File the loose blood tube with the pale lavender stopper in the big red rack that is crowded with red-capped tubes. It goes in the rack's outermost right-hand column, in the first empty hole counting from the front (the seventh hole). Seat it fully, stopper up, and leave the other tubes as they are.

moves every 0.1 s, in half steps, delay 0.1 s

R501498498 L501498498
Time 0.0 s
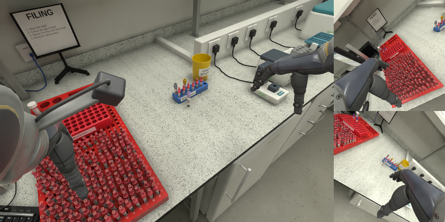C544 R565579338500600500444500583096t515488623i521606624m504606625r487607622l472604602e642575304 L455567290500600500556500417096t515512623i521394624m504394625r487393622l472396602e448558205

Rm500498500
Ri498500500m500481499r500489501l500498501
Ri496500500m500456485r500458494l502476507 L500500496
Ri495500500m502446462r502437467l506446496
Rm502461457r503451448l507440467
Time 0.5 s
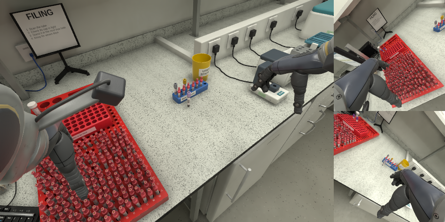C544 R565579338500600500444500583085t515488623i518605624m504570616r487574619l473587608e641575304 L455567290500600500556500417096t515512623i521394624m504394625r487393622l472396602e448558205

Ri498500500m502484471l505464455
Rl501491466
Rm500499494l500501485
Rt500501500i500499500m500500495r500501495
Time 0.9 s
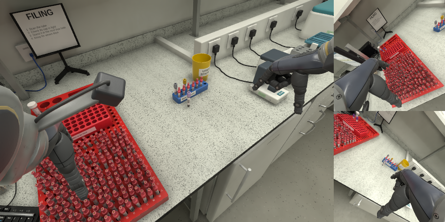C544 R565579338500600500444500583071t515488623i515605624m506543579r490539571l479538563e641575304 L455567290500600500556500417096t515512623i521394624m504394625r487393622l472396602e448558205

R491504507502500501500t500509501i500491501
R477508523503500502500t500514501i500488501
R464514541505500503500t500515501i500485501
R452520557507500504500t500513500i500486500
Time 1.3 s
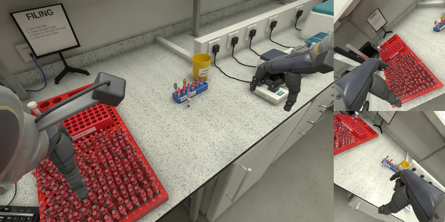C544 R562580342499600501444498583054t515499624i515594625m506544574r490540566l479539560e640575305 L455567290500600500556500417096t515512623i521394624m504394625r487393622l472396602e448558205

R442524566507500504500t500513500i500487500e459502517
R440524569509500505500t500513500i500488500e456500518
R440524569510500506500t500506500i500494500l500501499e455500517
R439526571510500506500t501521496i502479496m500500498r500500498l501501498
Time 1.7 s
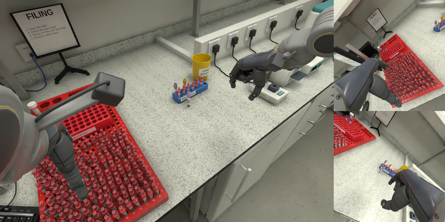C544 R549586357496600506444493583030t515515624i515577625m506543574r490540566l479539560e631576308 L455568290500600500556500417096t515512623i521394624m504394625r487393622l472396602e448558205

R438524572510500506500t500502500i500498500m501500500r500501500l501500500
R438524572508500507500t500500501i500499500m500500501r500500501 L501498498
R439524571508500507500t499494502i498508502r500500501l500500501
R439524571510500506500t500498500e442488512
